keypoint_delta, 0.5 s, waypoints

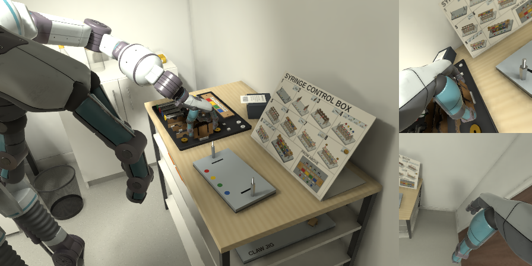R -145 195 241, 0 100 0, 99 0 -14, 119, tips 21 -14 152, 30 130 154, 6 130 155. L -33 677 1070, 0 100 1, -92 1 -40, 56, tips 22 -5 153, 22 -108 155, 9 -54 80. Base. Camera 729, -4 54 84, 100 7 0

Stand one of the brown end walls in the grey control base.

R500500500 L503433493513499503486499492t501466497i503535496m500499498 B500500500
